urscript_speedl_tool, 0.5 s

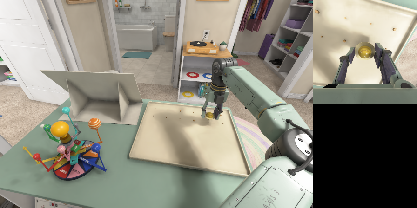R 261 469 528, 0 100 0, 100 0 2, 51. Base. Camera 531, 0 61 79, 100 0 0

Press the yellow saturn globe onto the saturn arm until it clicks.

speedl(in_tool([-0.096, -0.165, -0.110, 0.00, 0.00, 0.00]), a=5)
rq_move(166)
set_base([0.000, 0.000, 0.000])
